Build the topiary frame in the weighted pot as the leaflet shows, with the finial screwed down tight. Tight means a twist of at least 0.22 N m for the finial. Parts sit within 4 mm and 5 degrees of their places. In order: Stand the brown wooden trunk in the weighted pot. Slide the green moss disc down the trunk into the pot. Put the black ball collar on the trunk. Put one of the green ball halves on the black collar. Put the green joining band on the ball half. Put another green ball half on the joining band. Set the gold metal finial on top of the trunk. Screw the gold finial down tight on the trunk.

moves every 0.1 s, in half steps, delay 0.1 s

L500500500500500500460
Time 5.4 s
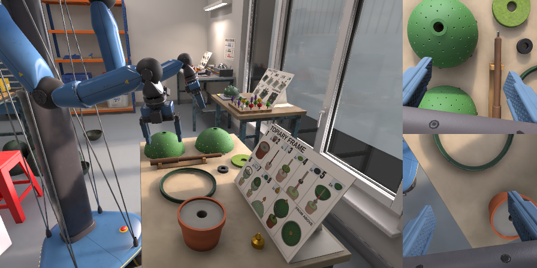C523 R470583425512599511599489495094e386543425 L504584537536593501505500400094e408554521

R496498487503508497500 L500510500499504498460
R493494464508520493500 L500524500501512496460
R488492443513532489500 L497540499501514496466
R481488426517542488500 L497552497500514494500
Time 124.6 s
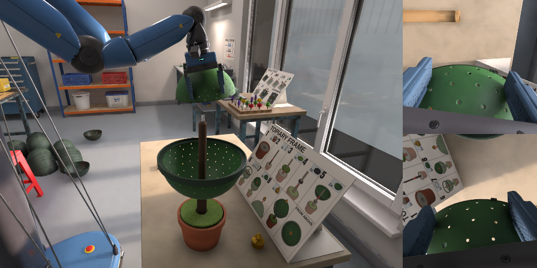C523 R506548439519598494402519495094e426514410 L502548495518598508598481505094e417518489

B496494490
B495493489
R495496518 B495493490
B496494492
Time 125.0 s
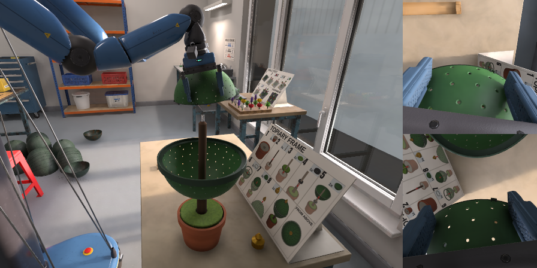C523 R504548431519598493402519498094e423514405 L502548486518598508598481502094e417518484

B498496494
hold
hold
hold
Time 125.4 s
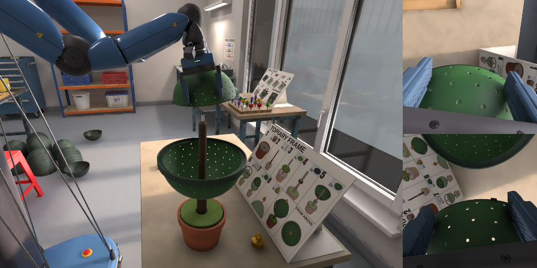C523 R503548427519598493402519499094e422514401 L502547482519598507598481500094e417518481

hold
hold
hold
hold
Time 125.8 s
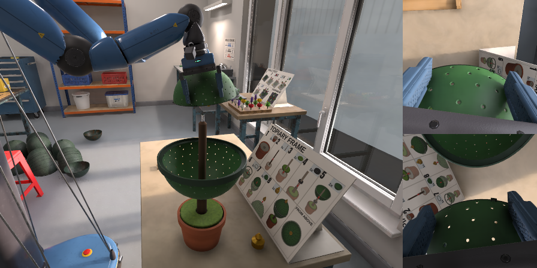C523 R503548427519598493402519499094e422514401 L502548483519598507598481501094e417518481

hold
hold
R506492498508496500500 L508494458492498496500
R517486474508494498500 L512488431492496494500
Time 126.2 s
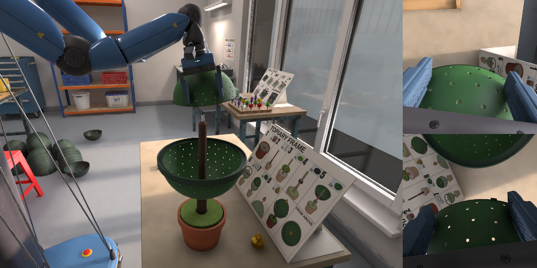C523 R504547427519598493402519499094e422514401 L502548482519598507598481501094e417518481

R522478449509492495500 L515476407492494494500
R525468433509490495500 L516466392493492492500
R525462431509490495500 L513460389493490492500
R523458432508490498500 L511456389493490492500
